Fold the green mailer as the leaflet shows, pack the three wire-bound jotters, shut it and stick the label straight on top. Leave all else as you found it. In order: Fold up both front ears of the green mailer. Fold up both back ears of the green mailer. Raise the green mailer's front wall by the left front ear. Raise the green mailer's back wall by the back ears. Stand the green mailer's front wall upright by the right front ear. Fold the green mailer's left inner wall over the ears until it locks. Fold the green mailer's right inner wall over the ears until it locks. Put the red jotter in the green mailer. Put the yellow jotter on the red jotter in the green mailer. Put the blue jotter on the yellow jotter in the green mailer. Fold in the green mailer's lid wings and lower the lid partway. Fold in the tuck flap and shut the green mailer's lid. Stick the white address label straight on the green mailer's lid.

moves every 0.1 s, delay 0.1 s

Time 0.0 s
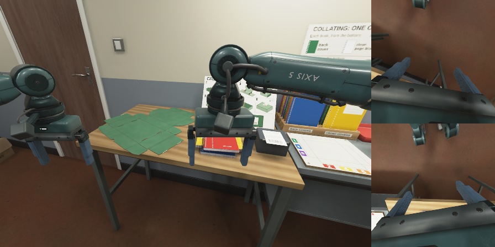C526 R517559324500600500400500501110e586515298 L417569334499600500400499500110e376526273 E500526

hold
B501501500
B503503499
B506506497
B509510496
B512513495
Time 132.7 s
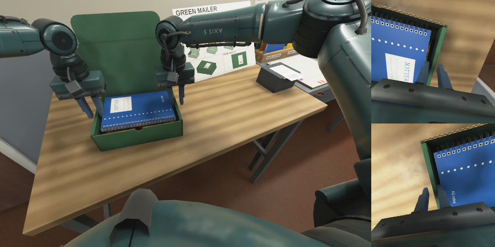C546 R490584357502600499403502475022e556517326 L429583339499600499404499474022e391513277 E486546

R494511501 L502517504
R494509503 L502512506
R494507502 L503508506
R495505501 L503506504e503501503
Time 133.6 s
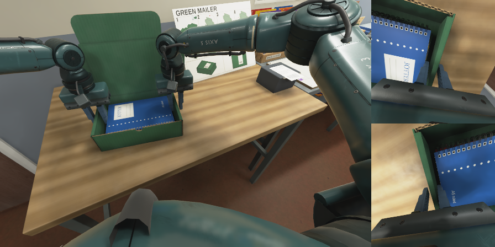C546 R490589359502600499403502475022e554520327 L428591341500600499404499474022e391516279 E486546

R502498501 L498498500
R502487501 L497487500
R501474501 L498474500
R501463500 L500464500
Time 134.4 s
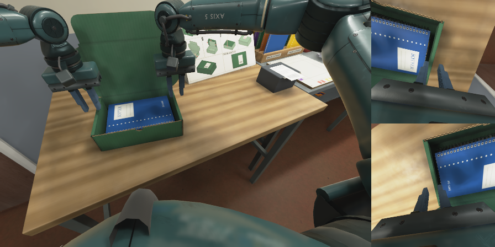C546 R490574359501600499403501475024e555513325 L427576341501600499403500474024e391510276 E486546

hold
hold
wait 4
R503498500501503502504 L497498499501506502504
R507495500501506504509 L492495498503513503508
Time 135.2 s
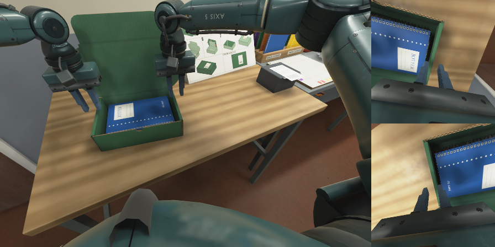C546 R490575359501600499403501475024e556513324 L427577341500600499403500475024e391510276 E486546

R510492501502508505500 L489492497505517504500
R510492501502509505505 L489492496505518504505
R510492501502510506500 L488493496505519505500
R510492500501510506504 L488493497505519505504
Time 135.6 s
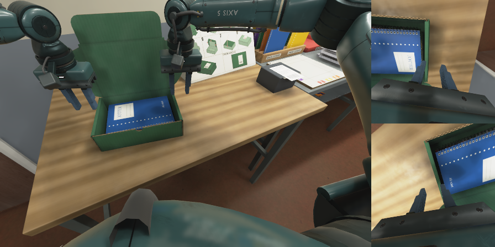C546 R494572359494600502401494487037e565512323 L423574340495600506400495499037e387509271 E486546

R510492500501510506500 L489492497505519505500e491495486
R510492501502509505504 L489492497505519505504
R511493501502509505500e518495493 L489492497505519505500
R511493501502509506505 L488492497505519504505
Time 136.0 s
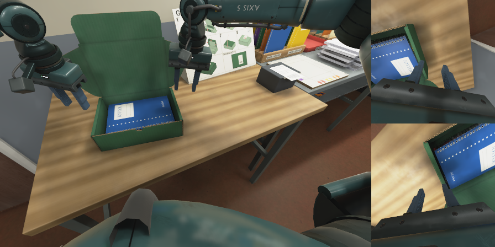C546 R498568360486599506401486500045e573510320 L418570338491598516404487526045e383508266 E486546

R510492501501510506500 L489492496505518504500
R510492501501510506504 L490492496505518505504
R510492501502509506500 L490492497505519505500
R511492501502509505504 L489492497505519505504
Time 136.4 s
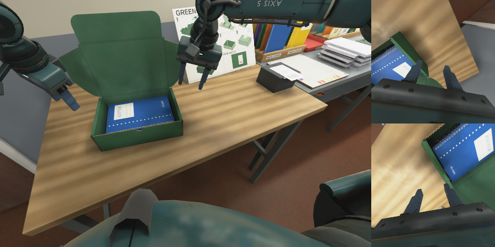C546 R503565360479597511404477514054e581510317 L413567337490596525416478549054e378509259 E486546

R510492502501510505500 L489492498505519504500e491501483
R509492504501510506503 L490492501505519504503
R506491508502509506500 L491491505505519505500
R504490513502509506500 L491489510505519505500
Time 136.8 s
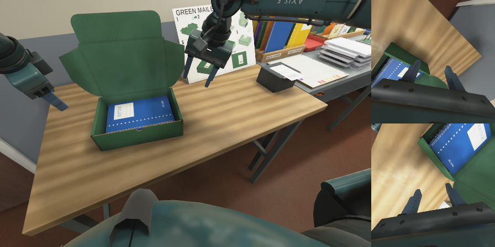C546 R507562361473595517409469526061e587510314 L409563337492594535434469568061e374510253 E486546

R501489518502509505500 L490488515505519505500
R500488521502510505503 L491488519505519505503
R498488522501510506500e496496501 L491488520505519504500
R498488522501509506500 L492488520505519504500
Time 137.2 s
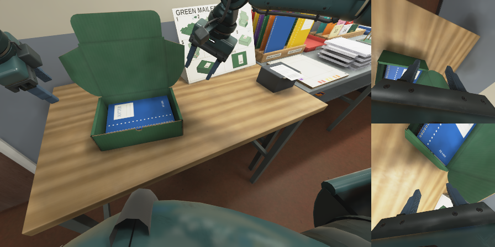C546 R507557369468592523416461538064e587509314 L405558343496590543457460581064e373511253 E486546

R498488523502509506500 L492487521506519505500
R498489523502510505503 L492488520506518505503
R499488523502510506500 L492487521506519505500
R498488522502509506500 L492487520505519505500e504499507
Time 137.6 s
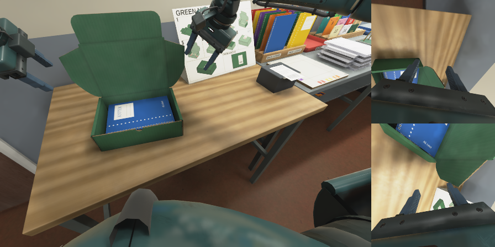C546 R507552378464589530425454548067e584509315 L402553351503587549483452586067e374513255 E486546

R499488523502509506500 L492487520505519505500
R498488523502510505503 L493486520506519505503
R492489521502509505500 L498489522505518504500
R484490518502508505500 L507490523505516504500
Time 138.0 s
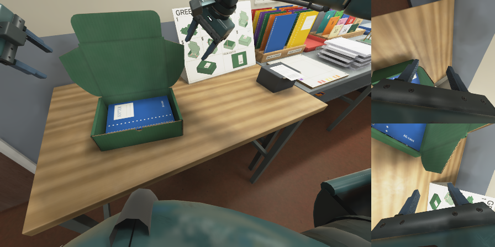C546 R506547388462585537437447556070e580509317 L399548360511584554510445583070e376513259 E486546

R473494511501505503500 L520494522503510503500
R466498502 L530497518
R471501496e480494504 L526499511e512493513
R483500495 L517500504
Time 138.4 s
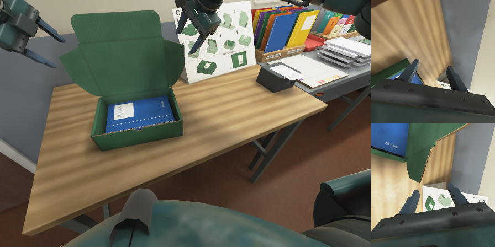C546 R494545391461583540442444559070e571507320 L407546368515583554522444580070e382512267 E486546

R490499494 L512500499
R492500492500501500500 L512500497
R494501483501504501500 L514500488501496499500
R494501473501508502500 L518501480501492498500
